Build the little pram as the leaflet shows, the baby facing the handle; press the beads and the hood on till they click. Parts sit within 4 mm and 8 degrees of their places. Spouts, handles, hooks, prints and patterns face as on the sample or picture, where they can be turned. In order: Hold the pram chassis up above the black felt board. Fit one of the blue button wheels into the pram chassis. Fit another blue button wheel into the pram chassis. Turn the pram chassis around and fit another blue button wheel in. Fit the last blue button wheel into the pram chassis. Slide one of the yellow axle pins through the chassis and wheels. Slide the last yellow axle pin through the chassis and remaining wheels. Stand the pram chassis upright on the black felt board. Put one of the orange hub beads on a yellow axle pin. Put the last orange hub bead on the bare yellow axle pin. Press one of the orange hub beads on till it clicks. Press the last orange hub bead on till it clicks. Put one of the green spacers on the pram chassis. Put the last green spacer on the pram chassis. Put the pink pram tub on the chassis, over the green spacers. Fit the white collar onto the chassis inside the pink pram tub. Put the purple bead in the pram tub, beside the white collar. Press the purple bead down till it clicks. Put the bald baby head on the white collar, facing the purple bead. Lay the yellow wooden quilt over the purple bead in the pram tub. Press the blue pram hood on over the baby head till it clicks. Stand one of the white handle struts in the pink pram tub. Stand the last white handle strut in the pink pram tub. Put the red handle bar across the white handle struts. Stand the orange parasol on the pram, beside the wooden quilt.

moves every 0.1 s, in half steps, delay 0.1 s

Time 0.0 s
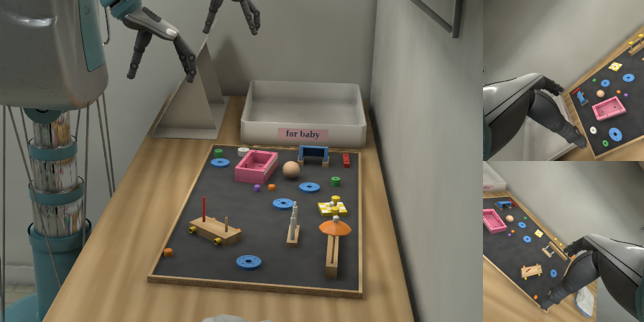C522 R461607636500600500600500496096t515488623i521606624m504606625e391506644 L495607737500600500400500504096t515512623i521394624m504394625e466569811

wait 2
R501502497
R503504494499500498500
R506508490498500497500
R507512489497500495500
R509516488497500495500
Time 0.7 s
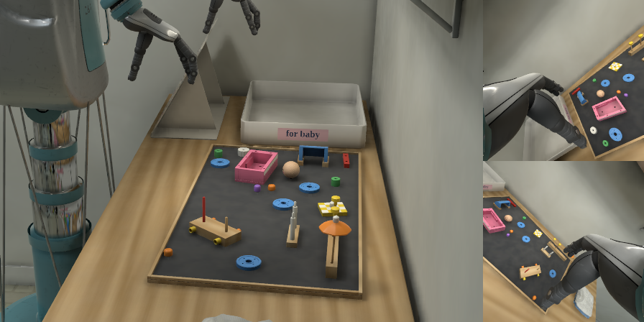C522 R462609634502600499600498496096t515488623i521606624m504606625e388509639 L495607737500600500400500504096t515512623i521394624m504394625e466569811

R511520487499500494500
R512524489e477554451
R516528491498498497500e476566447
R520532498498496497500e480576445
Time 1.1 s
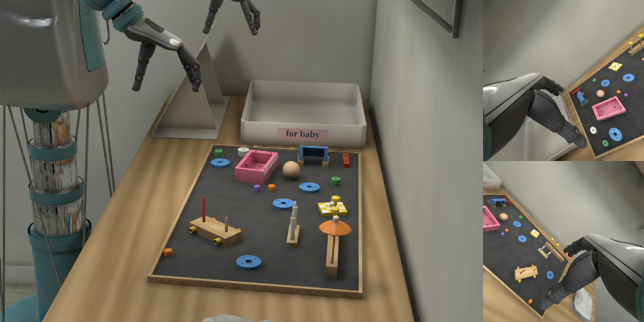C522 R465613632505600498600495496096t515488623i521606624m504606625e384521629 L495607737500600500400500504096t515512623i521394624m504394625e466569811

R521538504498494497500e485588446
R523542512499494498500e489600449
R527542524500492500500e498606455
R532542535499488503500e509610463
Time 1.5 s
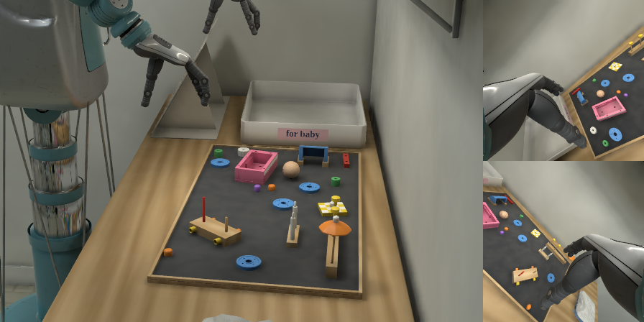C522 R469621633507600497600493499096t515488623i521606624m504606625e382536620 L495607737500600500400500504096t515512623i521394624m504394625e466569811

R533540546500484504500e522608474
R535538558502480503500e532610484
R536534567502478503500
R536526576503474505500
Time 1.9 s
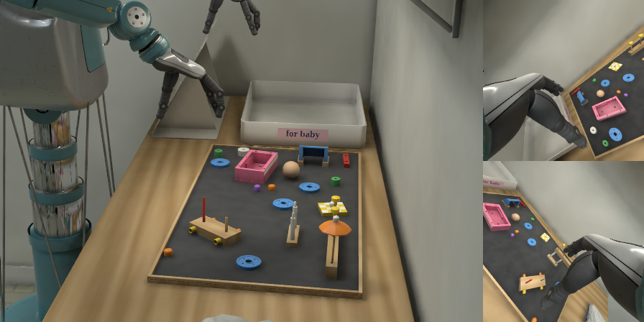C522 R477631644504600499599496513096t515488623i521606624m504606625e388565614 L495607737500600500400500504096t515512623i521394624m504394625e466569810

R534520584503472505500e553598511
R533512590502470503500
R529504592501468502500
R526502589501466502500
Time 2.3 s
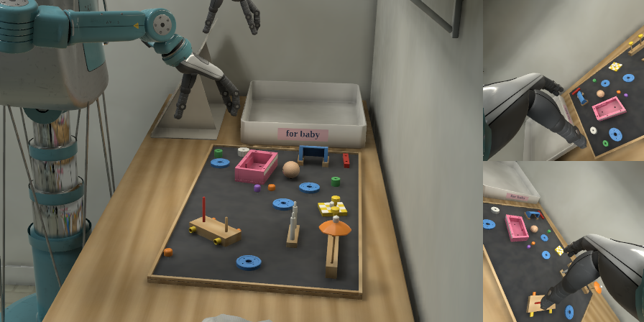C522 R483634660501600501595499531096t515488623i521606624m504606625e397581616 L495607737500600500400500504096t515512623i521394624m504394625e466568810

R523494584500468500500
R517490578500470500500e555550535
R510488570498472501500e549544537
R509486560500476500500e542532533
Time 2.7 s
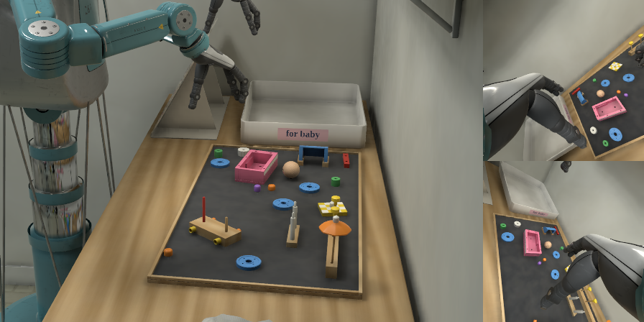C522 R488633680499600501583500555096t515488623i521606624m504606625e412596626 L495607737500600500400500504096t515512623i521394624m504394625e466569811

R507486549499480498500e535520526
R505490536499484498500e528516521
R502494524500490500500
R501496513500494500500
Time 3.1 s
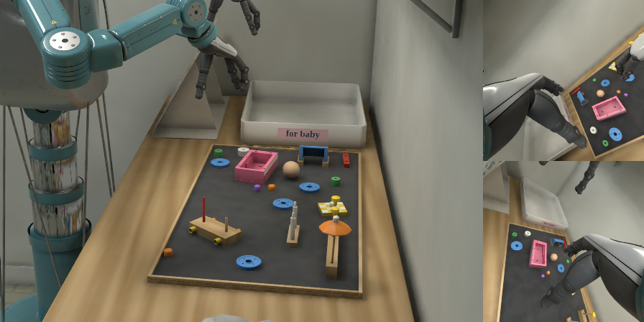C522 R489630690500600500575500567096t515488623i521606624m504606625e418599630 L495607737500600500400500504096t515512623i521394624m504394625e466569811

hold
hold
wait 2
Ri498500500m500487500
Ri496500500m500461491
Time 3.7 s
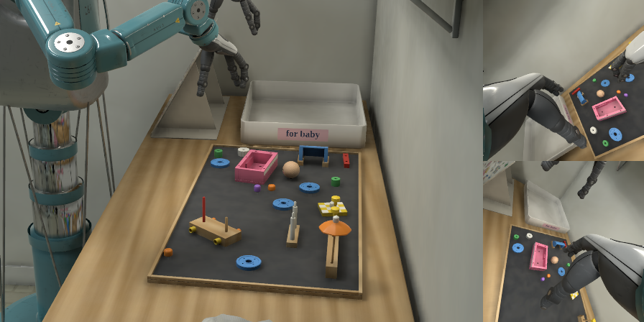C522 R489630691500600500573500568096t515488623i521606624m504603625e419599630 L495607737500600500400500504096t515512623i521394624m504394625e466569811

Ri495500500m501444468
Rm502454454
Ri498500500m502478460
Rm501494479
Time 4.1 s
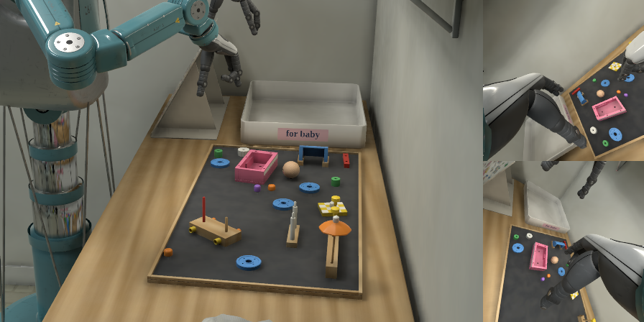C522 R489630691500600500573500568071t515488623i516604624m506545581e419599630 L495607737500600500400500504096t515512623i521394624m504394625e466569811

hold
hold
B500498501
B500491507
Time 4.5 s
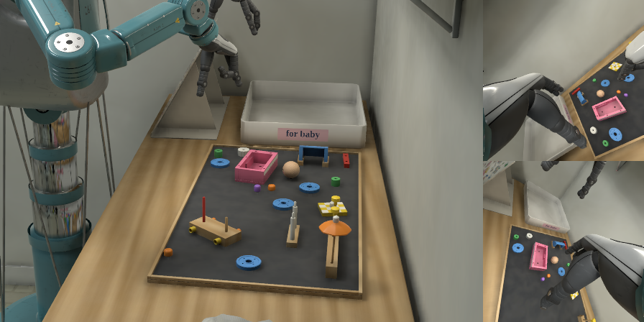C522 R489630691500600500573500568071t515488623i516605624m506543575e419599630 L495607737500600500400500504096t515512623i521394624m504394625e466569811

B500480517
B500468527
B501458535
B501449542
